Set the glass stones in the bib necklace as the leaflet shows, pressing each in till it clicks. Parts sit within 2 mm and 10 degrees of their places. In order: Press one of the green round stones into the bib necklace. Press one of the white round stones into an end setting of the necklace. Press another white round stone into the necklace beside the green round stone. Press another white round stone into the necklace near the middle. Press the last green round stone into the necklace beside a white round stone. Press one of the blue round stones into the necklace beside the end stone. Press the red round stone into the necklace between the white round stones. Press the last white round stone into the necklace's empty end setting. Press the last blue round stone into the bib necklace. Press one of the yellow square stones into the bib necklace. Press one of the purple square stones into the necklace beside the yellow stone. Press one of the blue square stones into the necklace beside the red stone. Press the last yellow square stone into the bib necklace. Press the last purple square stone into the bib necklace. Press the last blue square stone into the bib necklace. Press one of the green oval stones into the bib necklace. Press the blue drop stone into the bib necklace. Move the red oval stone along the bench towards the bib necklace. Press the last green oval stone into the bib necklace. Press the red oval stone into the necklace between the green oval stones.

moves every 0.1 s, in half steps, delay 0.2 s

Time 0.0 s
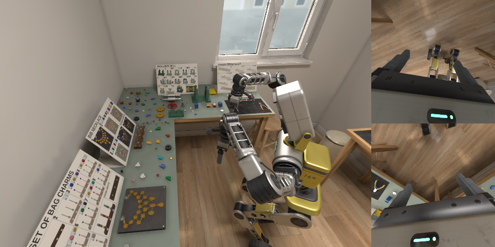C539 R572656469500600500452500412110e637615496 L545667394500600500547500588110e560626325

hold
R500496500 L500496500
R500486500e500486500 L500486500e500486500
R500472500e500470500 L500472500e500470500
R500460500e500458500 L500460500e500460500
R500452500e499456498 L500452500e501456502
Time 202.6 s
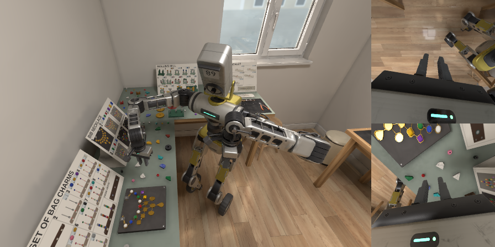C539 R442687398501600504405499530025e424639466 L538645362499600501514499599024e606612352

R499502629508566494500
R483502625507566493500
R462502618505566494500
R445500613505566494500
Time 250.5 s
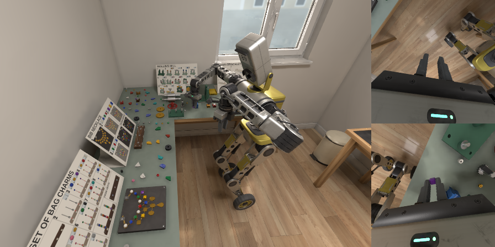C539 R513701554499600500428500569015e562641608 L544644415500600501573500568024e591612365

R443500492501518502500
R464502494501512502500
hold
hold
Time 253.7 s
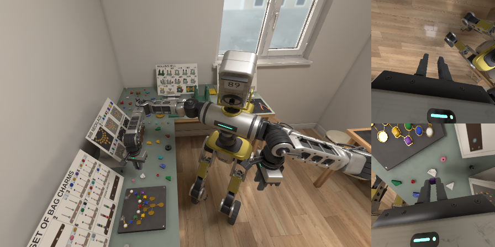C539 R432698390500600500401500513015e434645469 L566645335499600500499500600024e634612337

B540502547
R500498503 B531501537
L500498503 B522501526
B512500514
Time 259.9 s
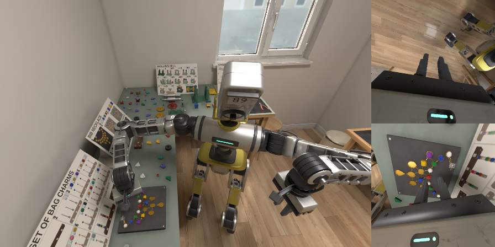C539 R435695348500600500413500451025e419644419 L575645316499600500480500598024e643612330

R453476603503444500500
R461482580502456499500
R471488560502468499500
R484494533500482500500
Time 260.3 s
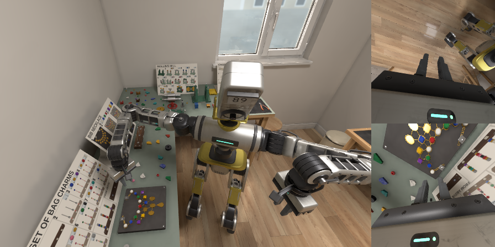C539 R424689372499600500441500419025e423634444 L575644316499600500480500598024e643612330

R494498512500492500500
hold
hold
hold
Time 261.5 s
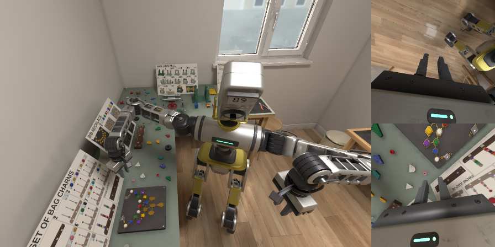C539 R420688380500600500454500411025e427631451 L575645316499600500480500598024e643612330

B500500525
R502500499 B500500540
L503500500 B500500553
R500500497 B500500563
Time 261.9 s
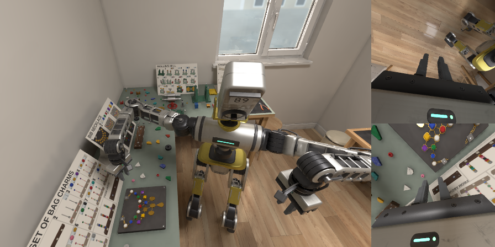C539 R422688373500600500459500409025e426631447 L580644317499600500475500597024e645612333

R500500497 B500500570
B500500574
B500500575
B500500572
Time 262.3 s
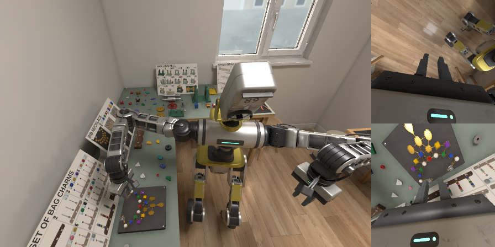C539 R432688349500600500477500403025e422631424 L598644325499600500457500590024e658612351

B500500566
B500500557
B500500546
B500500532
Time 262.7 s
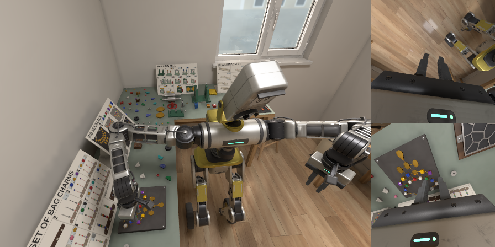C539 R448688327500600500497500400025e422631397 L615644337499600500439500580024e669612376

R498500501 B500500517
L499500498 B497500505
R497500502 B489500500
B477500500
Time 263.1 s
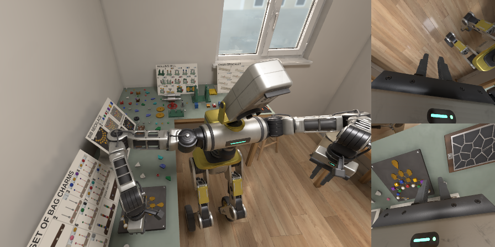C539 R455688319500600500505500400025e424631384 L621645342499600500433500574024e672612388

B464500500
B453500500
B444500501
R501500502 B438500501
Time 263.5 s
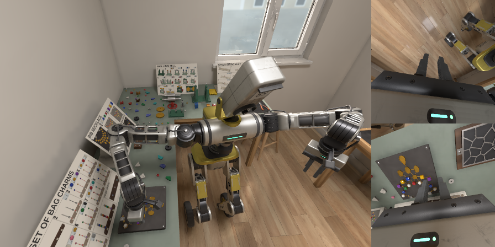C539 R452688330500600500505500400025e423631393 L618645353499600500433499574024e670612396

B435500501
B435500500
B436500500
B440500501
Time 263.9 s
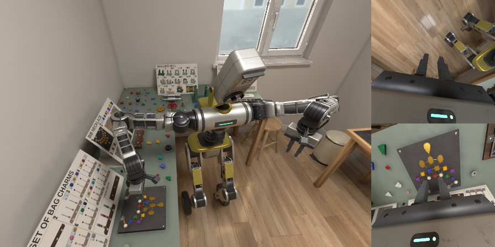C539 R447688355500600500505500400025e417631417 L613644379499600500433500574024e665612421

B447500501
B456500500
B466500500
B478500500
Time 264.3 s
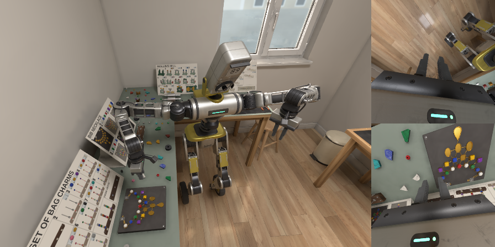C539 R442688379500600500506500400025e411631442 L607644403499600500433500574024e659612447

B491500500
B499500497
B501500490
B500500481
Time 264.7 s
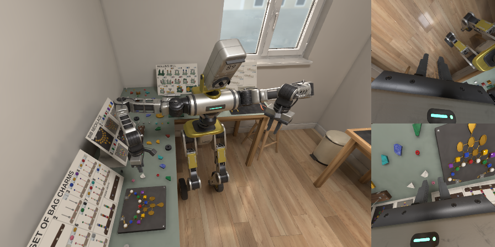C539 R440688387500600500505500400025e409631452 L605644411499600500433500574024e657612457

B500500472
R498500501 L497500500 B500500464
B499500457
R498500501 B499500450
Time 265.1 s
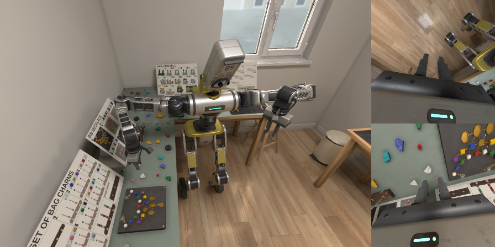C539 R434688393500600500499500400025e408631458 L601644406499600500438500578024e656612450

B500500443
L499500498 B500500437
R500500500 B500500432
R500500503 B500500427
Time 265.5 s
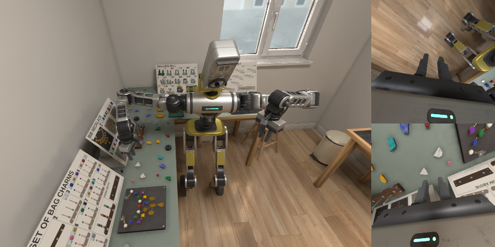C539 R421688410500600500484500401025e406631477 L588645397499600500451500587024e650612433

B500500423
B500500420
B500500417
B500500416
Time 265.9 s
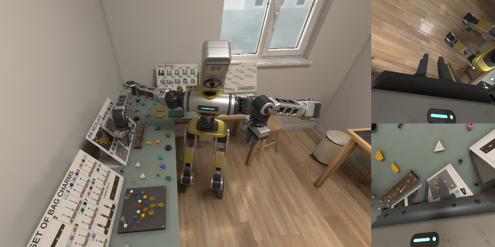C539 R409688436500600500463500407025e408631505 L568645387499600500471499596024e637612410

R500500500501502502500 B500500415
B500500415
R500500500500500500500 B500500416
B500500419
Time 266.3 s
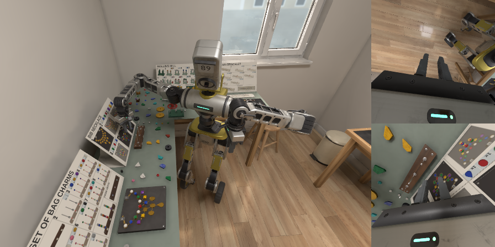C539 R401688469500600500440500420025e418631535 L544645382500600501495499600024e616612387

L500500500 B500500422
B500500425
B500500429
B500500434
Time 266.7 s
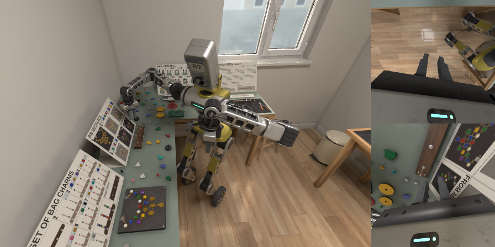C539 R402688501500600500423500436025e434631562 L520645382500600501519499598024e591612370

B500500439
B500500446
B500500453
R499500498 L502500499 B500500460
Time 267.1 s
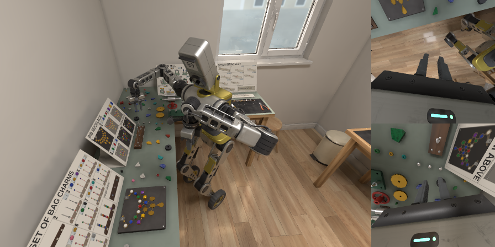C539 R408688526500600500412500452025e452631580 L501645387500600501537500593024e567612361

B500500468
B500500476
B500500485
R500500497 L502500499 B500500493
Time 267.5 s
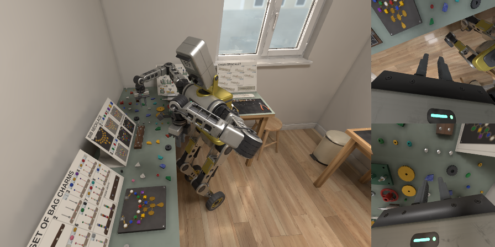C539 R414688540500600500408500462025e464631590 L491645391500600501548500588024e552612358

hold
hold
hold
hold
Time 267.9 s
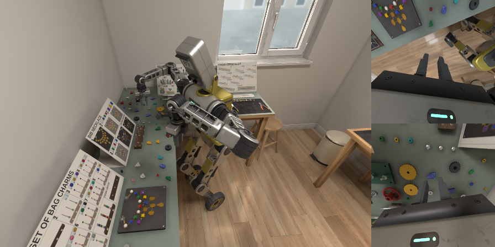C539 R415688542500600500407500464025e467631591 L489645392500600501549500587024e549612358

R495504523
R489508550
R481512580500498500500
R474514602
R471516611
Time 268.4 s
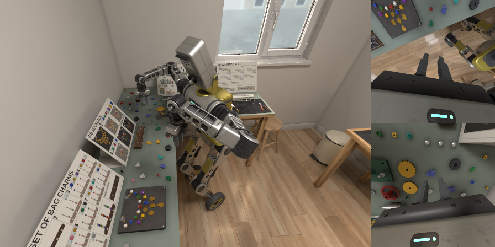C539 R414689547500600500407500464025e470630592 L489645392500600501549500587024e549612358

R473516613500498500500
R473516613e507504503
R473516613500498500500
R473516610
